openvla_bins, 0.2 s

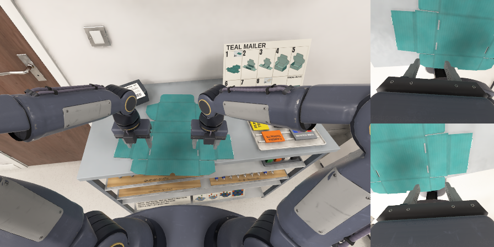R 71 79 604, -3 62 79, 100 3 1, 65. L -166 76 608, 3 62 79, 100 0 -3, 64. Base. Head 0 52. Camera 1493, 0 -61 -79

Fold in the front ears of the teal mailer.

118 140 159 128 125 130 150 134 141 158 127 130 124 147 128 128 128 128 128
